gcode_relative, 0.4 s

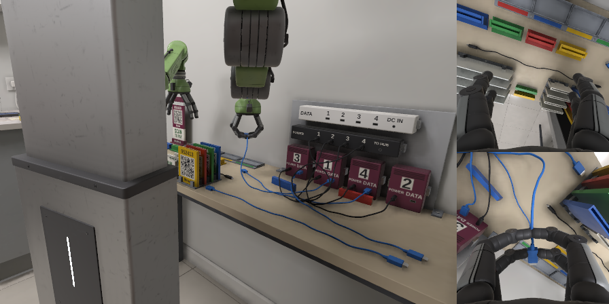R 513 1 151, 2 1 -100, -49 87 0, 0, tips 18 -7 130, 18 4 130, -18 13 130, -18 -15 130. L 560 343 207, 2 1 -100, 1 -100 -1, 126, tips 18 74 147, 18 -74 147, -18 -74 147, -18 74 147. Base. Camera -404 -408 367, 85 45 -26, 47 -88 2

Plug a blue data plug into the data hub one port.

T1 G91 G1 X-25.7 Y-87.3 Z43.6 A0.2 B0.4 C-15.0 S0.0
T2 G91 G1 X-0.2 Y0.0 Z0.2
